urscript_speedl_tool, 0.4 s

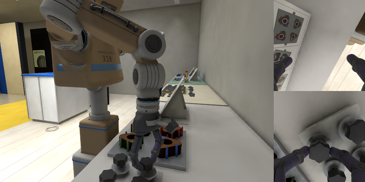R 27 264 387, 0 100 0, -74 0 -67, 33, tips 0 -25 145, 0 25 146. L 86 217 1011, 0 100 0, -99 0 -12, 102, tips 0 60 146, 0 -59 147. Base. Camera 352, 0 17 99, 100 0 0

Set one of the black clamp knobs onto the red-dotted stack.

speedl(in_tool([-0.005, -0.010, -0.145, 0.00, 0.00, -0.05]), a=5) # right
rq_move(219) # right
set_thumb([0.000, -0.001, 0.001]) # right
set_index([0.000, -0.001, 0.002]) # right
speedl(in_tool([0.000, 0.000, 0.000, 0.00, 0.00, 0.00]), a=5) # left
rq_move(49) # left
set_thumb([0.000, 0.000, 0.000]) # left
set_index([0.000, 0.000, 0.000]) # left
set_base([0.000, 0.000, 0.000])
